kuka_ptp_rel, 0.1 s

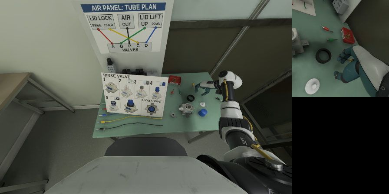R joints 32 34 64 60 -79 -59, 528 -432 909, 0 0 -100, 72 69 0, 33, tips 15 23 124, 24 71 125, 6 71 125, -10 40 66, -22 39 59. Torso joints 442. Base. Camera 65 -5 1533, 56 0 -83, 0 -100 0

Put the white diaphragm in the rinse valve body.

PTP_REL {A1 -3.18, A2 2.66, A3 2.72, A4 3.77, A5 -0.58, A6 -1.64}
